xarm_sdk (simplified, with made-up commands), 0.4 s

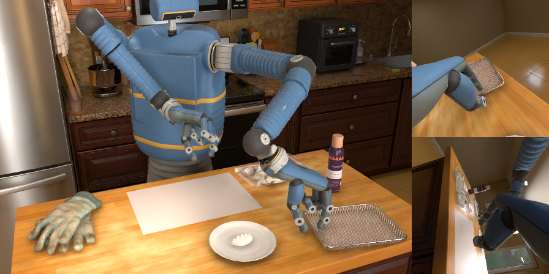R 426 341 104, 62 42 -67, -26 91 33, 25, tips 27 39 198, 28 111 200, 11 70 120, -19 65 107. L 636 813 37, 8 16 -98, 55 -83 -9, 13, tips 27 -47 198, 29 -102 200, 11 -70 120, -19 -65 106. Camera 1770 990 788, -84 -39 -38, -42 91 -2
right.set_servo_cartesian([426.1, 341.0, 104.4, 153.9, 42.1, 178.0])
right.set_gripper_position(139)
right.move_thumb(26.5, 39.3, 197.7)
right.move_index(27.6, 110.9, 200.1)
right.move_middle(11.0, 69.8, 119.6)
right.move_ring(-18.8, 65.0, 106.8)
left.set_servo_cartesian([636.0, 813.5, 36.9, -175.0, -9.0, 32.5])
left.set_gripper_position(69)
left.move_thumb(26.7, -47.3, 198.1)
left.move_index(28.6, -101.9, 200.2)
left.move_middle(10.9, -69.6, 120.0)
left.move_ring(-18.5, -64.6, 106.4)

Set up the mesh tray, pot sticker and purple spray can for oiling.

right.set_servo_cartesian([426.2, 340.9, 104.4, 153.9, 42.1, 178.0])
right.set_gripper_position(141)
right.move_thumb(26.5, 38.9, 197.7)
right.move_index(27.3, 111.1, 199.7)
right.move_middle(11.0, 69.8, 119.8)
right.move_ring(-18.8, 65.0, 106.9)
left.set_servo_cartesian([636.3, 814.1, 30.1, -175.0, -9.1, 32.4])
left.set_gripper_position(9)
left.move_thumb(26.2, -54.4, 198.1)
left.move_index(29.5, -92.2, 200.3)
left.move_middle(10.8, -69.6, 120.1)
left.move_ring(-18.5, -64.2, 105.9)
